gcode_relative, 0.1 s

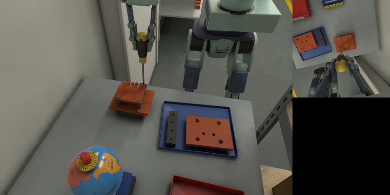R 411 -334 270, 1 -2 -100, -6 -100 2, 31. Base. Camera 902 -241 589, -65 -12 -75, -15 99 -3

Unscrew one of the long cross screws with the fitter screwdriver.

G91 G1 X-0.1 Y-0.5 Z0.0 A-0.1 B0.2 C10.8 S21.9
